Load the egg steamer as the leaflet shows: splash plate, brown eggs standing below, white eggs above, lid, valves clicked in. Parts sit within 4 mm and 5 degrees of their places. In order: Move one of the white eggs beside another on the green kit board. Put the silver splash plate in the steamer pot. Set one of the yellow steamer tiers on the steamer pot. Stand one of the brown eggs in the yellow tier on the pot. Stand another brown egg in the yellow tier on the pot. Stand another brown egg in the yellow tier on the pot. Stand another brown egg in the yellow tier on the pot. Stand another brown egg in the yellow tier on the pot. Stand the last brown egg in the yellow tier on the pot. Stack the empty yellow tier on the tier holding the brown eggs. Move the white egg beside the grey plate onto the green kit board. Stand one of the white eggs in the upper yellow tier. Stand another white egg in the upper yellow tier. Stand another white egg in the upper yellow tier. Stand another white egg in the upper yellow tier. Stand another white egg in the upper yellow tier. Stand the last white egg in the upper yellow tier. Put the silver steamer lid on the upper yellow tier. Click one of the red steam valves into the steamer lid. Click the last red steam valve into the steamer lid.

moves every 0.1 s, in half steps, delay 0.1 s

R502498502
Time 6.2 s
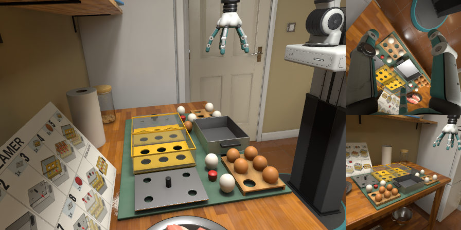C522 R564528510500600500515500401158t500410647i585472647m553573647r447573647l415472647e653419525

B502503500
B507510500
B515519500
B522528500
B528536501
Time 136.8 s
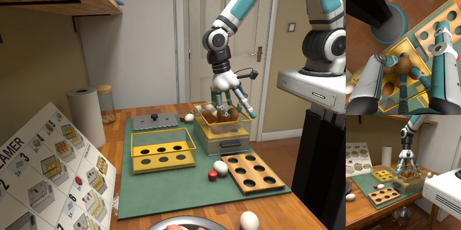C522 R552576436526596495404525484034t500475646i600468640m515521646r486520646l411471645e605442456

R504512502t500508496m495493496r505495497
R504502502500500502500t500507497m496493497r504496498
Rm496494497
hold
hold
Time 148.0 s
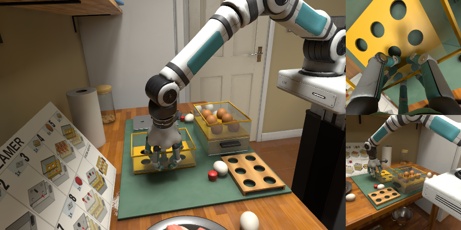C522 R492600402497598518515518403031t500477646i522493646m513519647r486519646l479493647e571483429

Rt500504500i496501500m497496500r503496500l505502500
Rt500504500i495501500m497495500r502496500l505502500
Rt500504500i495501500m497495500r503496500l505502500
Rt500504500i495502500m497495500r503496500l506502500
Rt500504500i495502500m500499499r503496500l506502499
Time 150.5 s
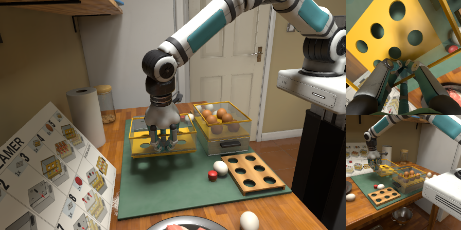C522 R492579402499599517503517401014t500489647i508498647m509514647r492515647l493499649e576473432

R505392508498528500500l506503497
R513408517498532500500
R520428526500536500500i495503497
R527454536500538500500t500503498
R532474543498536500500
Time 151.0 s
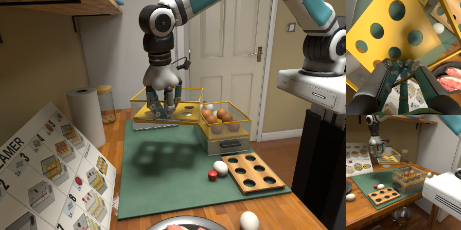C522 R496557408503599514471514405014t500489646i508499647m509514647r492515647l493499650e582462438

R536488545498536500500
R536494547500538498500
R536498547500538498500l506504496
R536498547500536498500
R536498549500536498500
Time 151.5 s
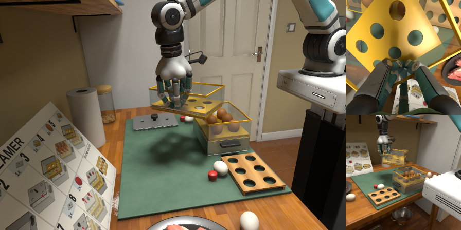C522 R505556420508599510440513421014t500489646i508499647m509514647r492515647l493499649e589454445

R536500549500536498500i496503497
R536502547502536498500l505504497
R536504547502538496500
R536506547502538496500
R536506547502536496500t500502498
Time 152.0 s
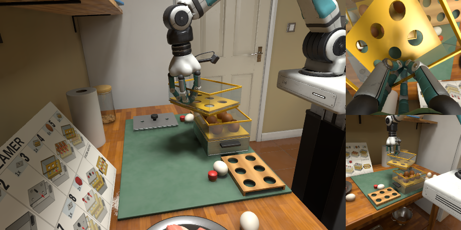C522 R515558433513599507416514448014t500489646i508499647m509514647r492515647l493499649e595448452

R536506547502536496500
R536506547502536496500
R536508545502536496500
R532508543502532496500
R523516532502522498500
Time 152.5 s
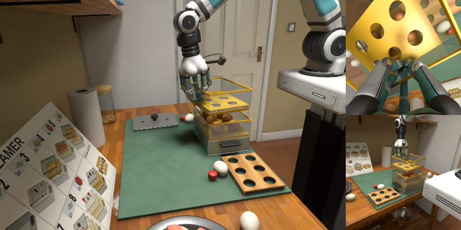C522 R525561445517598503404517479014t500489646i508499647m509514647r492515647l493499649e599445457

R513524517500512498500
R507520507500506498500
R504510504
R502502502
hold
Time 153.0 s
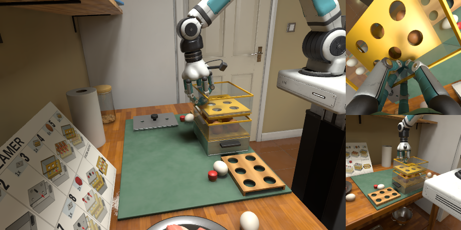C522 R526565447518598503403518485014t500489646i508499647m509514647r492515647l493499649e598445458

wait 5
R502498500
R504502498502502498500
R504506498502504498500
R504506500i496504497
R502506502
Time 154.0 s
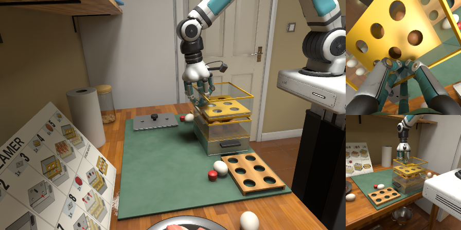C522 R526567446518598503403518487014t500489646i508499647m509514647r492515647l493499649e597446457

R502508502
R502508502
R502506502
R502506502
R502506502
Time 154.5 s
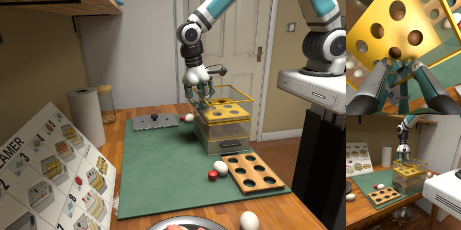C522 R526569446518598503403518487014t500489646i508499647m509514647r492515647l493499649e596447457

R502504502
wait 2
R502500502
Ri497503497
Rt500496500i504501500m500498499r499498499l498501499
Rt500486500i514498500m504504499r495504499l486498499
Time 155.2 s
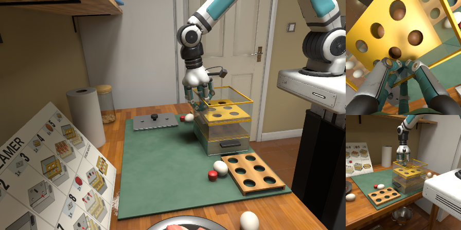C522 R526570446518598503403518487015t500488646i509499647m509514647r491515647l493499649e595447457

Rt500482501i520496501m507508500r493507500l476495500
Ri519495500m507508500r492508500l479494498
hold
Rt500498500i504497500m502502500r498502500l496497499
Ri500498500
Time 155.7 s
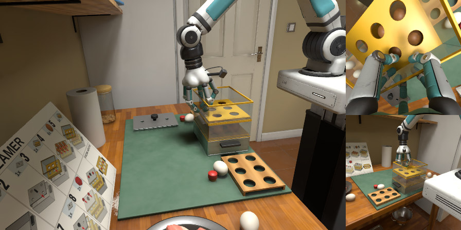C522 R526571446518598503403519487041t500470646i529493647m516523646r484523646l472493647e595447457

Rt500501500l501499500
Ri498499500
Rl501499500
Rt500501500
Rt500501500l502499500
R502494502
R502480502l501500500
R502464502
R504448502
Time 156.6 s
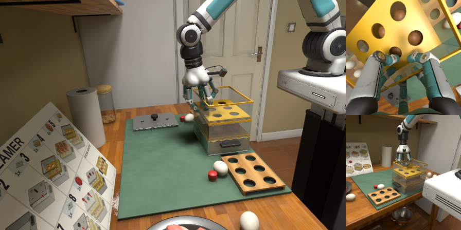C522 R526568446518598503403519487039t500472646i527492647m516522646r484522646l474491647e597446457

R502438502t500497500i502499500m502502500r498502500l497499500
R502430502t500494500i505498500m504505500r496505500l494498500
R503430494498498502500t500491500i508497500m505508500r494508500l491497500
R509440463492494505500i507497500m504506500
R516456431487490507500i505498500
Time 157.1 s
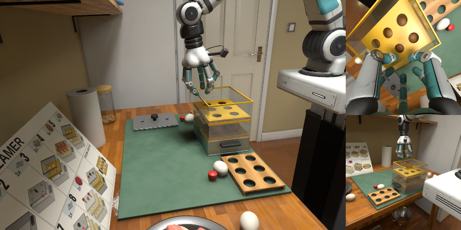C522 R527551444517599502402517485053t500465646i532490647m520528646r480528646l467489647e607441458

R520476413487486507500
R520490403487486509500
R519496401487486509500
R520500403485486509500
R520506403485488509500
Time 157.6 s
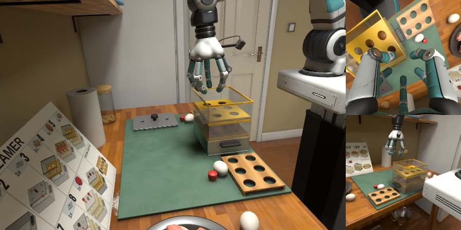C522 R531546418509599492404507471059t500463646i536488647m522530646r478530646l464488647e612439453

R520512405485488511500
R520524407487488511500
R518538411487488511500
R517550417487488511500
R517558425489488511500
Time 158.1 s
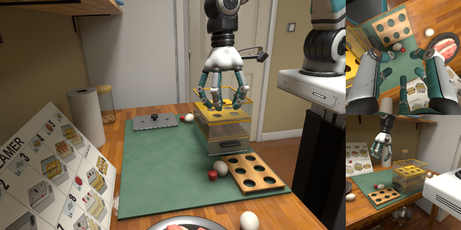C522 R536555389500598480409492459059t500463646i536488647m522530646r478530646l464488647e611441446

R516564427489488509500
R514566427489490511500
R514568429489490511500
R516568431489490511500
R514568429489490511500
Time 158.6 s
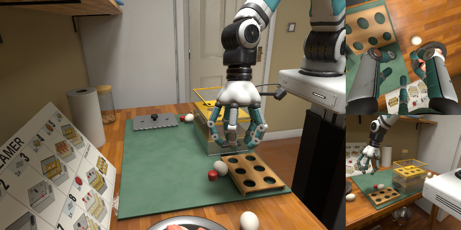C522 R540572370495596473414481452059t500463646i536488647m522530646r478530646l464488647e605448434

R514566429489490511500
R514564435491490509500
R513560445491490509500
R507548464
R501534484
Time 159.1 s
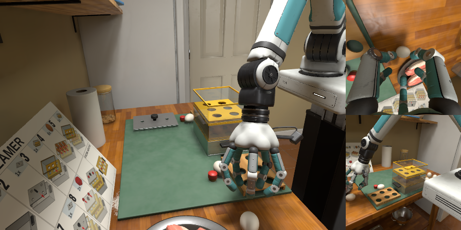C522 R543590351489593465421470446059t500463646i536488647m522530646r478530646l464488647e599457422

R498520496498500502500
R500510500
hold
hold
R502500502
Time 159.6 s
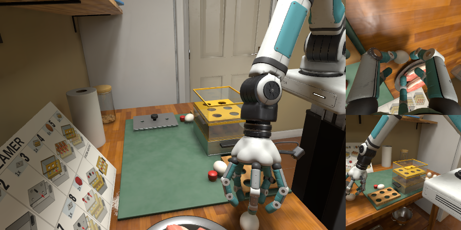C522 R543594349489593464422469446059t500463646i536488647m522530646r478530646l464488647e598459420

R500512500
R498524496500498500500
R497532494
R499538494
R501534494
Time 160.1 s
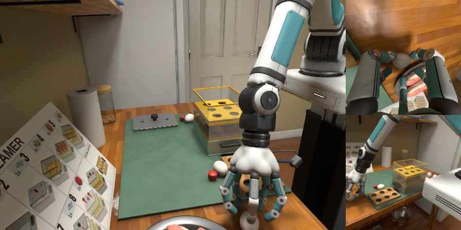C522 R542602348489593464422469445059t500463646i536488647m522530646r478530646l464488647e595464417

R500526496
R500512500
hold
hold
Rt500501500i498501500m499499500r501499500l502501500
Rt500505500i495502500m497496500r503497500l505502500
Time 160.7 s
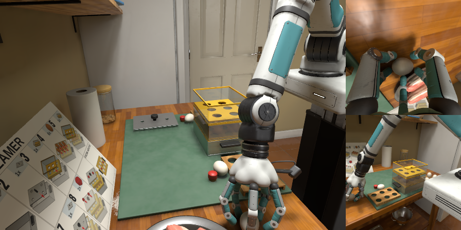C522 R542605347489593464422469445058t500463646i535488647m522530646r478530646l465488647e593467415

Rt500508500i492503500m495493500r505494500l508503500
Rt500510500i490503500m494491500r506492500l510503500
Rt500511500i489503500m493491500r506491500l511503500
Rt500499500i489504500m500500499r507491501l500500499
Ri497501500r505493500l499499499
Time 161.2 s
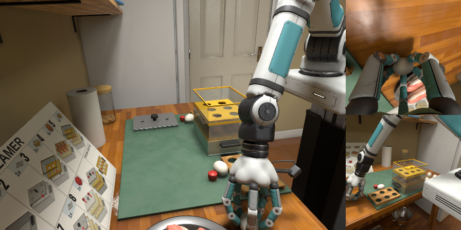C522 R542605347489593464422469445043t500471648i525492648m518526649r484522648l471491648e593467415

Rt500507497i494502497m494491496r503496497l510502496
Rt500512496i488504493m490486494r506491493l516505494
Rt500515495i483506491m488484493r509488491l520506492
Rm488484492r509487492
Rm489484492l518505492
hold
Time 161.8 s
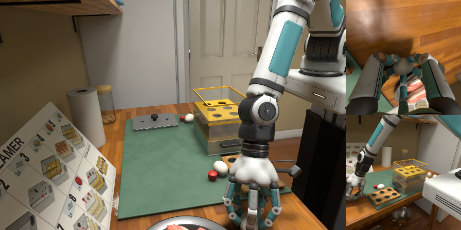C522 R542605347489592464422469445040t500472647i525492647m517524647r485522646l473492647e593467415

hold
R502484504
R503466506500502498500
R511458515503510494500
R518462526507518491500i485505492m488484492r508488494
R521472530511526489500
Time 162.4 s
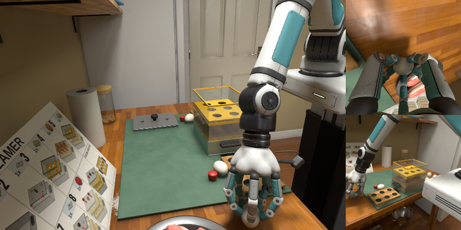C522 R544597350490594467417474451040t500472647i524492647m517524647r485522646l473492647e597461419

R525482532513530485500
R525488534515532485500
R523488536515532485500
R525486534513532485500
R525486534514532483500t500513494i486505493m488483490l518506491
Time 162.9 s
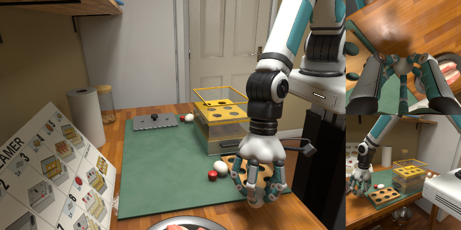C522 R550594359496598482403491476040t500472647i524493647m517524647r485522647l473492647e601457421

R525486534514530483500
R523486534513530485500
R525488536513532485500
R525488536514532483500
R525486534514530483500i487505493m487483490r507489494
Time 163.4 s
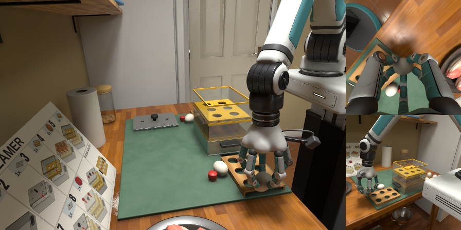C522 R557591369508600494400508506040t500472647i524493647m517524647r485522647l473492647e602455423

R523486534513530485500
R525488534513532485500
R525488534514532483500
R523488534514530483500
R521492532513526485500
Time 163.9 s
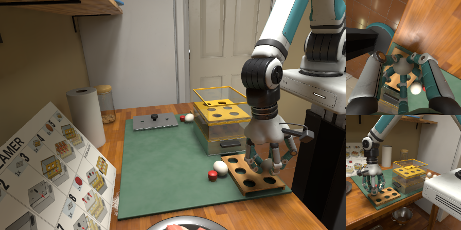C522 R564588378522597502409520537040t500472647i524493647m517525647r485522647l472492647e601453426

R518510524509518491500i488504494l519506491
R515524515505510494500
R509522507
R504512502
R502502502
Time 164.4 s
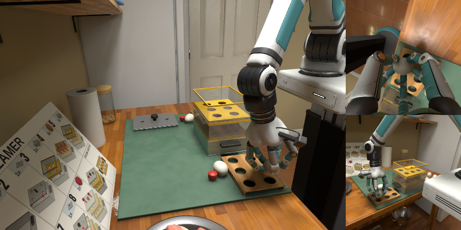C522 R567592381528596504414523546040t500472647i524493647m517525647r485522647l473492647e599455425

hold
hold
R504508502i488504495m487482489r507490495
R506518501
R506520501
R504518500
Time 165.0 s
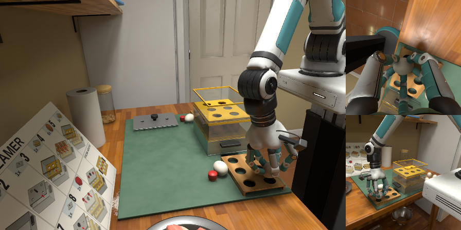C522 R568595381528596504414523546040t500472647i524493647m517525647r485522647l473492647e598457423

R504514502
R504512502t500510496i491503496m490486492r506492496l514505494
R502508502t500503499i497501499m496495498r502497499l505502498
Rt500499500i501500500m500501500r500501500l499500500
Rr500501500
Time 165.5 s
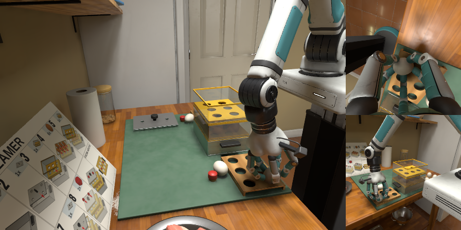C522 R568599381528596504414523546041t500471647i524492647m517525647r484522647l472492647e597458422

Ri501500500m501501500r500501500
Rt500500499i501500500r500501500l500500499
Rt500498500i503499500m502503500r498503500l498500500
Rt500494499i509497499m504505499r496506499l495498499
R502498502t500492499m504504499r495506499l494497499
Rt500496500i506498500m502501500r497504500l496498500
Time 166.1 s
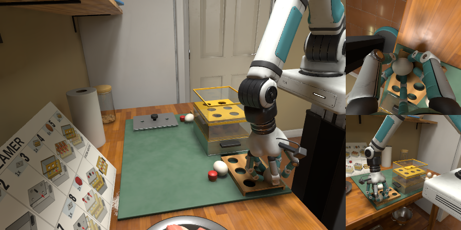C522 R568599381528596504414523546054t500465646i532490646m521529647r481528646l466490646e597459422

Rl499499500
Rl501500500
Rt500501500
Rr500499500
hold
R502496502
R498486502
R496474502
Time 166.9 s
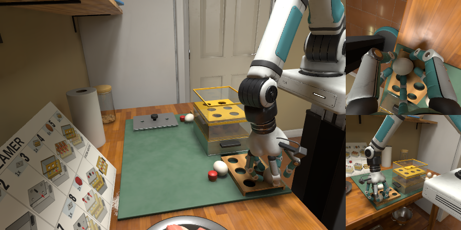C522 R568598381528596504414523546056t500464647i534489647m521529647r479529647l465489646e597458423

R496470502
R496472502
R498482502
hold
R502498502
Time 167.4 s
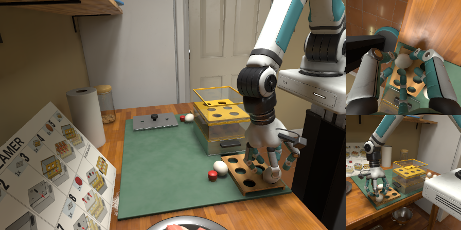C522 R567592381527596504414523546056t500464647i534489647m521529647r479529647l465489646e599456425

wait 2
Rt500492502i511496503m504506502r495506502l490497503
Rt500475505i536488503m515520504r485521505l464488504
Rt500460503i559480494m525534502r477531503l441480495
Rt500456498i564479482m526536498r474537498l436479482
Rt500470495i546485479m519526495r481527495l454485479
Rt500483496
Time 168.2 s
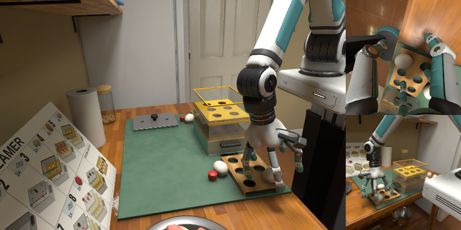C522 R567593381527596504414523546143t500419650i597468641m547564650r454563650l403468641e599456425

Rt500494498i510497492l490497492
hold
R502496504t500506500m499499500r500499500
R501482508500500502500t500511500m497496500r503496500
R501464516498498502500t500512500m495493500r505493500
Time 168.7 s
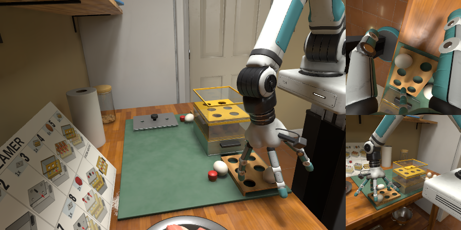C522 R567592381527596504414522546158t500413647i613463629m552571647r448572647l388464630e600455426

R500444526498494504500t500510500m494492500r506492500
R497430532498492504500t500507500m494492500r506492500
R497422534498492504500t500505500m494492500r506492500
R499420536498490504500t500504500m493491500r506492500
R499420536498490504500t500505500m493491500r506492500
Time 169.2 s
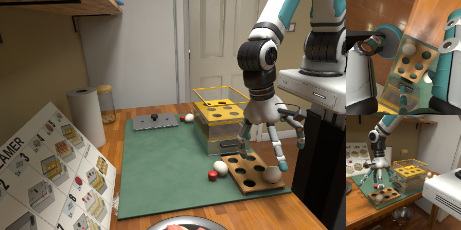C522 R566575389523597503410520540130t500427647i613463629m543559647r457560647l388464630e610444437

R497422534498492504500t500506500m493491500r506491500
R497422536498492504500t500507500m494491500r506491500
R497424540498490504500t500507500m494491500r506491500
R496428548497490506500t500507500m493491500r507491500
R495436556497488506500t500508500m493491500r507491500
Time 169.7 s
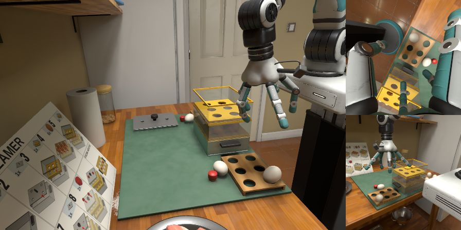C522 R564553399519598502406517531103t500437647i613463629m533546647r466547647l388464630e623437451

R494450566497486506500t500508500m493490500r507491500
R494462574497486508500t500508500m493490500r507491500
R493476582497486508500t500509500m493490500r507490500
R493488586499486508500t500510499m493490499r507490499
R491496586499484508500t500511499m496495499r504495499
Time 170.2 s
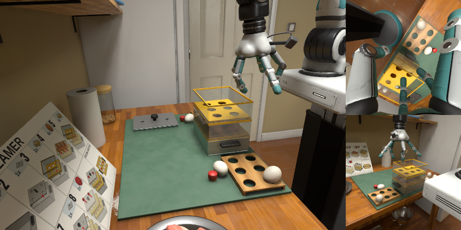C522 R562543418512599501402511518071t500449647i613463629m523532647r476533647l388464630e636434461

R491498586499484508500t500511500m497496500r504495500
R491498586499486508500t500511500r503496500
R491498586499486510500t500505500m500499500r500499500
R493500586499486510500t500503499i499500501m497496499r503496499l501500500
R491500586497486508500t500501500i499500500m499499500r501499500l499500499
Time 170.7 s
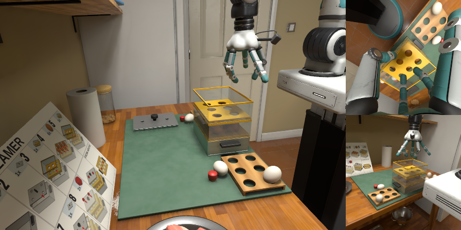C522 R559542442503600499400503503053t500464647i613463629m519527647r480527647l388464630e646434465

R491498586497484508500t500504500
R490500587499484510500t500504499m499498499r501498499l498499498
R491504586499486508500t500501500m501501500r499500500l497499497
R489508583499486508500i504499496m500501500r500499500
R489516583501486508500t500500501i504499496m501502501r499501501l497499497
